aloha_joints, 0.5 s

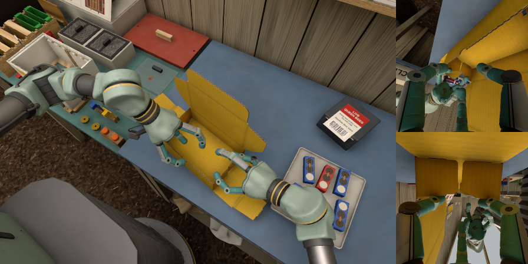R joints 47 53 -60 96 -66 58 26, 484 -134 890, 9 92 -38, -87 26 42, 71, tips 0 -44 146, 31 26 146, -39 22 147. L joints 64 25 -65 116 -138 94 119, 449 -36 923, 13 -53 -84, 45 78 -43, 63, tips 0 40 147, 33 -19 147, -34 -20 147. Torso joints 344. Base. Camera 265 -237 1524, 35 31 -88, 58 -81 -5
[1.113, 0.434, -1.130, 2.018, -2.416, 1.638, 2.076, 0.44, 0.000, 0.040, 0.147, 0.033, -0.019, 0.147, -0.034, -0.020, 0.147, 0.814, 0.931, -1.052, 1.672, -1.155, 1.007, 0.449, 0.50, 0.000, -0.044, 0.146, 0.031, 0.026, 0.146, -0.039, 0.022, 0.147, 0.344, 0.000, 0.000, 0.000]

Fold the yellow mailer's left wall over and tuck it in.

[1.089, 0.726, -0.943, 1.820, -2.010, 1.668, 1.740, 0.59, 0.000, 0.050, 0.147, 0.044, -0.025, 0.147, -0.042, -0.024, 0.147, 0.793, 0.921, -1.061, 1.646, -1.157, 1.008, 0.427, 0.69, 0.000, -0.056, 0.147, 0.067, 0.021, 0.144, -0.039, 0.023, 0.147, 0.343, 0.000, 0.000, 0.000]
